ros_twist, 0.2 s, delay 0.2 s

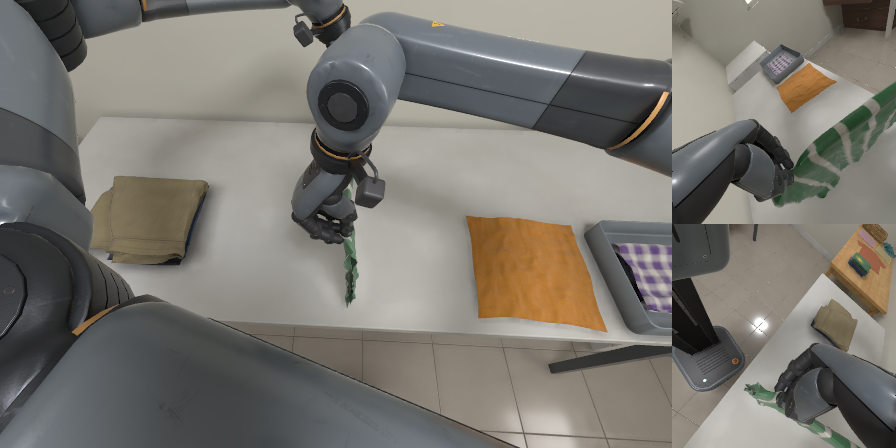R 329 93 1116, 14 -43 -89, -27 85 -45, 0, tips 16 45 121, 24 58 124, 6 58 124, -13 54 121. L 604 184 1116, -5 21 -98, -31 93 21, 0, tips 18 -42 122, 24 -57 124, 6 -56 124, -13 -52 121. Base. Head 21 57. Camera 116 25 1485, 50 19 -84, 35 -94 0

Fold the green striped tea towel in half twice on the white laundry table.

right_twist: {linear: {x: -0.053, y: 0.153, z: 0.001}, angular: {x: 0.44, y: 0.12, z: 0.00}}
right_gripper: {position: 0.000}
right_thumb: {thumb_x: 0.000, thumb_y: 0.000, thumb_z: 0.000}
right_index: {index_x: 0.000, index_y: 0.000, index_z: 0.000}
right_middle: {middle_x: 0.000, middle_y: 0.000, middle_z: 0.000}
right_ring: {ring_x: 0.000, ring_y: 0.000, ring_z: 0.000}
left_twist: {linear: {x: -0.052, y: 0.148, z: 0.002}, angular: {x: 0.34, y: 0.12, z: 0.00}}
left_gripper: {position: 0.000}
left_thumb: {thumb_x: 0.000, thumb_y: -0.008, thumb_z: -0.003}
left_index: {index_x: 0.000, index_y: 0.000, index_z: 0.000}
left_middle: {middle_x: 0.000, middle_y: 0.000, middle_z: 0.000}
left_ring: {ring_x: 0.000, ring_y: 0.000, ring_z: 0.000}
cmd_vel: {linear: {x: 0.000, y: 0.000}, angular: {z: 0.00}}
head: {pan: 0.00, tilt: 0.00}
